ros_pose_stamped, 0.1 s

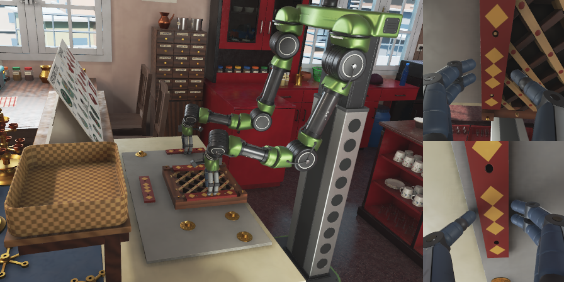R 480 -393 29, 0 -1 -100, 0 100 -1, 51, tips 0 -35 146, 12 34 146, -12 33 147. L 516 119 85, -1 2 -100, -6 -100 -2, 51, tips 0 35 146, 12 -34 147, -12 -34 147. Base. Camera 961 1331 808, -31 -87 -37, -95 31 8
right_pose: {position: {x: 0.4804, y: -0.3930, z: 0.0291}, orientation: {x: -0.002, y: 1.000, z: -0.007, w: 0.002}}
right_gripper: {position: 0.0512}
right_thumb: {thumb_x: 0.0000, thumb_y: -0.0348, thumb_z: 0.1456}
right_index: {index_x: 0.0115, index_y: 0.0335, index_z: 0.1465}
right_middle: {middle_x: -0.0115, middle_y: 0.0335, middle_z: 0.1465}
left_pose: {position: {x: 0.5156, y: 0.1193, z: 0.0850}, orientation: {x: -0.999, y: 0.031, z: 0.004, w: 0.009}}
left_gripper: {position: 0.0512}
left_thumb: {thumb_x: 0.0000, thumb_y: 0.0348, thumb_z: 0.1457}
left_index: {index_x: 0.0115, index_y: -0.0335, index_z: 0.1465}
left_middle: {middle_x: -0.0115, middle_y: -0.0336, middle_z: 0.1467}
base: {forward: 0.0000, left: 0.0000, turn_left: 0.000}

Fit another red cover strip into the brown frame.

right_pose: {position: {x: 0.4803, y: -0.3930, z: 0.0277}, orientation: {x: -0.002, y: 1.000, z: -0.008, w: 0.001}}
right_gripper: {position: 0.0446}
right_thumb: {thumb_x: 0.0000, thumb_y: -0.0298, thumb_z: 0.1456}
right_index: {index_x: 0.0115, index_y: 0.0286, index_z: 0.1466}
right_middle: {middle_x: -0.0115, middle_y: 0.0285, middle_z: 0.1467}
left_pose: {position: {x: 0.5162, y: 0.1192, z: 0.0849}, orientation: {x: -0.999, y: 0.031, z: 0.004, w: 0.009}}
left_gripper: {position: 0.0511}
left_index: {index_x: 0.0115, index_y: -0.0341, index_z: 0.1466}
left_middle: {middle_x: -0.0115, middle_y: -0.0331, middle_z: 0.1468}
